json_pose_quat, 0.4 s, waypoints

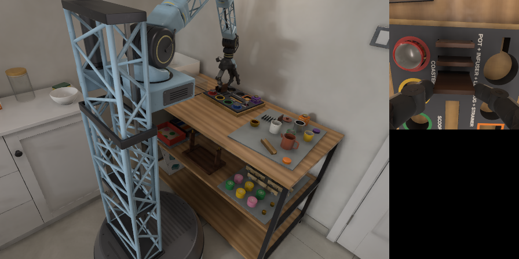R 785 224 879, 1 1 -100, 99 -11 1, 50, tips 0 -38 176, 30 99 175, 0 35 178, -30 99 175. Base. Camera -413 -721 1499, 59 59 -55, 73 -68 5
{"arm": {"position": [0.785, 0.224, 0.879], "rotation": [0.001, 0.743, 0.669, 0.005], "gripper": 0.050, "thumb": [0.000, -0.038, 0.176], "index": [0.030, 0.099, 0.175], "middle": [0.000, 0.035, 0.178], "ring": [-0.030, 0.099, 0.175]}, "base": [0.000, 0.000, 0.000]}

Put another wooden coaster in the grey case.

{"arm": {"position": [0.785, 0.225, 0.868], "rotation": [0.002, 0.743, 0.669, 0.003], "gripper": 0.035, "thumb": [0.000, -0.028, 0.173], "middle": [0.000, 0.017, 0.174]}}
